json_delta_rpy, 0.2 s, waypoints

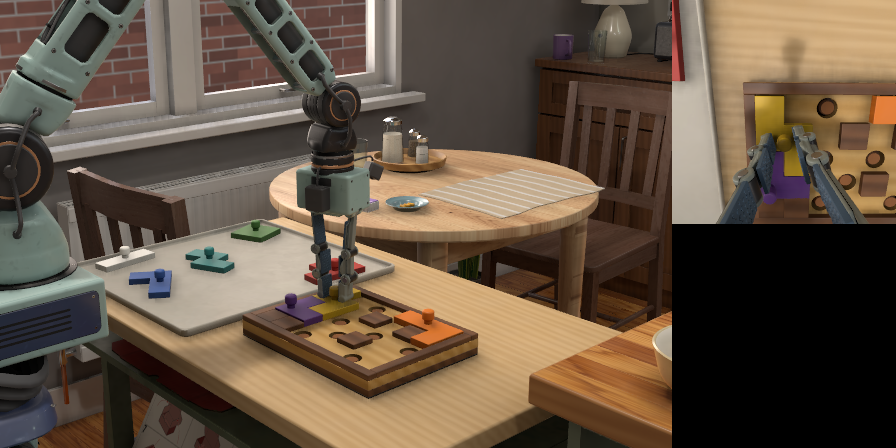R 475 -111 59, 0 -1 -100, 27 -96 1, 25. Base. Camera -434 -1195 578, 62 73 -29, 76 -65 -1

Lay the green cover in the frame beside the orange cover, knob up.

{"arm": {"position": {"x": 0.0, "y": 0.0, "z": 7.0}, "grip": 0.23}, "base": {"forward": -0.1, "left": -0.1, "turn_left": 0.0}}
